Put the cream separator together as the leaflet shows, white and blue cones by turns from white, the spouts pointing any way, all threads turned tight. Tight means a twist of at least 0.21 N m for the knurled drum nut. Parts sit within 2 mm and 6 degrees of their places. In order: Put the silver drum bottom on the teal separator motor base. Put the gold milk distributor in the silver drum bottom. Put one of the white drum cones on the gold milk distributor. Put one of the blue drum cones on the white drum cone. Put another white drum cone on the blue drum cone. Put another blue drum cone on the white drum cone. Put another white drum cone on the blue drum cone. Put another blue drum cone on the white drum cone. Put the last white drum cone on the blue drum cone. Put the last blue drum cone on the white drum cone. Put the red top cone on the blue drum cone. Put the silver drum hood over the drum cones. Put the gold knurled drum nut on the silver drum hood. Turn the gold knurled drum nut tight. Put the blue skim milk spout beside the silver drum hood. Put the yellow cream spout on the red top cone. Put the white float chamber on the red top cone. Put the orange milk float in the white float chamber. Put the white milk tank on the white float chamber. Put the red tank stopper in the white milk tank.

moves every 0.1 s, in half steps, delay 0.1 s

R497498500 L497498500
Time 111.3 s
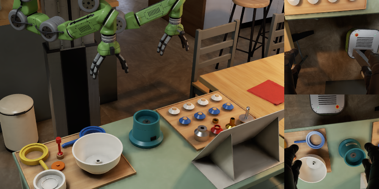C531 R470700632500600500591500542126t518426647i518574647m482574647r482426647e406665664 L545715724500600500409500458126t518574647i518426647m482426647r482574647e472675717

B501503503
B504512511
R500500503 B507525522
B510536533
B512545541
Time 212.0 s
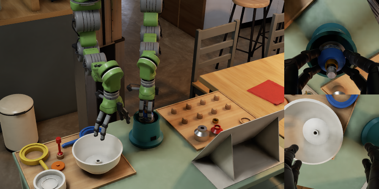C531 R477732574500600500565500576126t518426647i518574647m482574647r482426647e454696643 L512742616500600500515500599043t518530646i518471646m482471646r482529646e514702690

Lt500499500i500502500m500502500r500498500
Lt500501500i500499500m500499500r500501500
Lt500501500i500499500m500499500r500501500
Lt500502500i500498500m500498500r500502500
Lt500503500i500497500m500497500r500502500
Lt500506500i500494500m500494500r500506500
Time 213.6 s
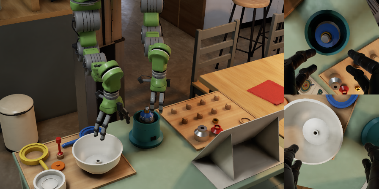C531 R477732574500600500565500576126t518426647i518574647m482574647r482426647e454696643 L529734618500600500511500599062t518539646i518461646m482461646r482539646e521697691

L597530519500494500500
L597532519499494499500
L598530517500494497500
L598530517501494499500
L596530517500494500500
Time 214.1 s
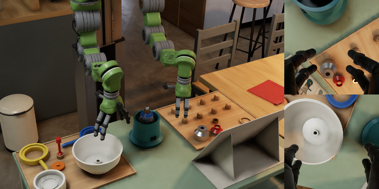C531 R477732574500600500565500576126t518426647i518574647m482574647r482426647e454696643 L556743622500600500506500600062t518539646i518461646m482461646r482539646e533702692

L597530519499494499500
L597530519499494499500
L597530519499494499500
L596532517499494499500
L588542516499494499500
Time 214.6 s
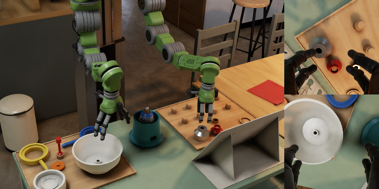C531 R477732574500600500565500576126t518426647i518574647m482574647r482426647e454696643 L583752626499600500500500600062t518539646i518461646m482461646r482539646e545703692

L574552514499496499500
L551560509
L531562507499498499500
L514556505
L503546503
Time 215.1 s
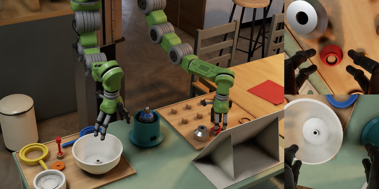C531 R478732574500600500565500576126t518426647i518574647m482574647r482426647e454696643 L596768628499600501498499600062t518539646i518461646m482461646r482539646e552705691

L497526503
L497508503
hold
L499498501499500499500
hold
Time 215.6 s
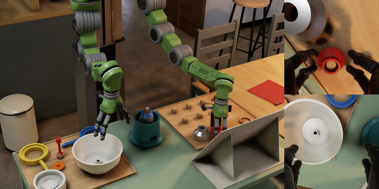C531 R478732574500600500565500576126t518426647i518574647m482574647r482426647e454696643 L596772628500600500498500600062t518539646i518461646m482461646r482539646e552707692

hold
Lt500497500i500503500m500503500r500497500
L497498503t500492500i500508500m500508500r500492500
Lt500498500i500502500m500502500r500498500
L499498501t500496499i500507499m500507499r500493499
Lt500498500i500502500m500502500r500498500
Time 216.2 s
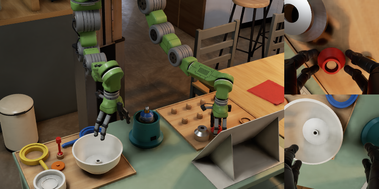C531 R478732574500600500565500576126t518426647i518574647m482574647r482426647e454696643 L596772628500600500498500600052t518534646i518466646m482467646r482534646e552707692

Lt500496501i500504501m500504501r500496501
Lt500496501i500504501m500504501r500496501
Lt500501500i500505500r500495500
Lt500497499i500505499m500504499r500496499
Lt500494499i500508498m500508498r500492498
L499494501t500493499m500507498
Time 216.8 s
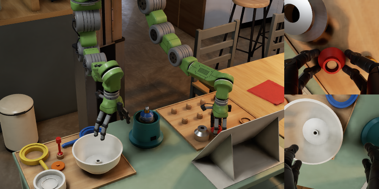C531 R478732574500600500565500576126t518426647i518574647m482574647r482426647e454696643 L596771628500600500498500600046t518532646i518470647m482471647r482530647e552707692

L497476503
L494454503t500495499
L483440501
L464434497
L440436494
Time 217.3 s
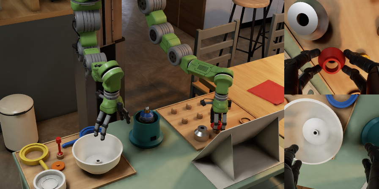C531 R478732574500600500565500576126t518426647i518574647m482574647r482426647e454696643 L593762628500600499498501600044t519530646i518470647m482472646r482530646e549706692

L417438489
L403444487
L399452486
L398456487
L396456486
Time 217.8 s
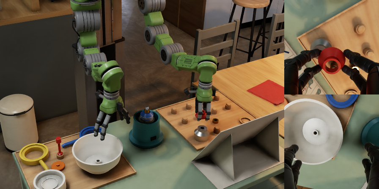C531 R477732574500600500565500576126t518426647i518574647m482574647r482426647e454696643 L570747624501600499498501600044t519530646i518470647m482472646r482530646e537705693

L396456486
L398458487
L396456486
L396456486
L398456487
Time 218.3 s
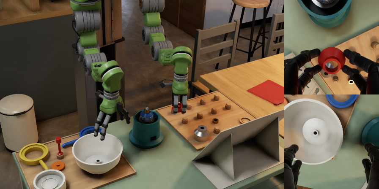C531 R477732574500600500565500576126t518426647i518574647m482574647r482426647e454696643 L539734619501600499498501600044t519530646i518470647m482472646r482530646e525699691

L399460489
L405468488
L415482489
L433498493
L456510498
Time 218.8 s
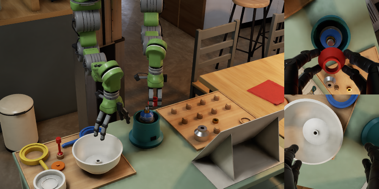C531 R477732574500600500565500576126t518426647i518574647m482574647r482426647e454696643 L516728616501600500498500600044t519530646i518470647m482472646r482530646e515694688

L479510499
L494502503
hold
Le502458510
hold
